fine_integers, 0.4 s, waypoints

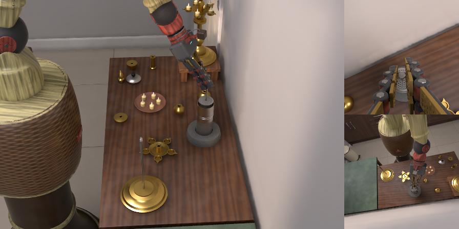R 614 143 1026, 52 -15 -84, -29 -96 -1, 12. Camera 570 -1106 1980, -4 75 -66, 100 6 1
61420,14252,102550,29054,-4346,8653,1159

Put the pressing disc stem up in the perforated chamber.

61388,14230,99220,29058,-4331,8659,0
